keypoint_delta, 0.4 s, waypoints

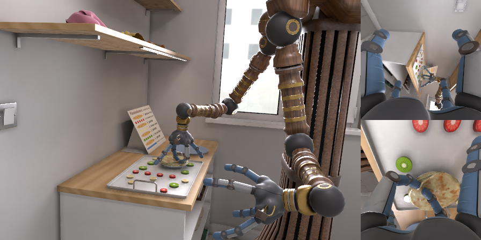R 18 466 1516, -3 100 5, -53 -6 85, 12, tips 0 -16 163, 141 0 162, 0 16 162, -145 0 158. L 152 369 842, -83 25 49, -51 -67 -53, 195, tips 0 110 179, 110 0 179, 0 -110 179, -110 0 179. Base. Camera 512, 1 16 99, 100 -5 0

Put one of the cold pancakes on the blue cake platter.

R501501500494499508508500488t500508501i505500496m500493501r499500500 L500500500500500500500500500m500500500 B500500500
